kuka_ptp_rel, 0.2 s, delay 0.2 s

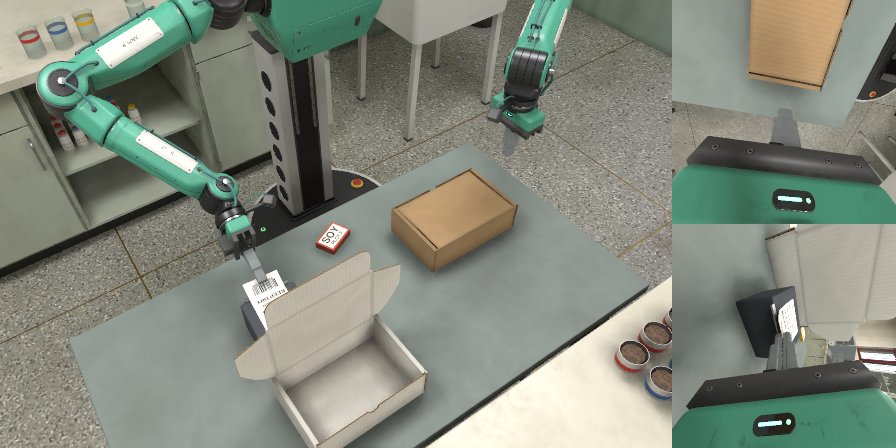R joints 49 81 -86 114 -26 -39 23, 584 -474 91, 93 -6 -37, 37 -4 93, 0. L joints 89 30 -94 87 90 -85 -33, 648 132 174, 0 -1 -100, -100 0 0, 0. Torso joints 677. Base. Camera 1300 -702 1048, -58 34 -74, 54 84 -5

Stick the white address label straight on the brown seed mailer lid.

R: PTP_REL {A1 1.80, A2 1.89, A3 1.52, A4 4.15, A5 6.00, A6 -1.21, A7 -5.25}
L: PTP_REL {A1 -0.05, A2 -0.09, A3 -0.01, A4 -0.23, A5 0.02, A6 0.01, A7 -0.14}
